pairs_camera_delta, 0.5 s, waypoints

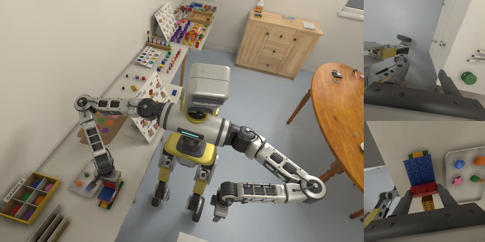R -361 316 1046, -10 67 74, -96 -27 11, 62. L 158 404 936, -10 66 74, -25 71 -67, 74. Base. Camera 1892, 10 -67 -74

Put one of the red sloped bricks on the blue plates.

R: position x=-3 y=+9 z=+13 rotation rx=+0.3 ry=+0.0 rz=+0.0 grip=-10 | L: rotation rx=+0.1 ry=+0.0 rz=+0.0
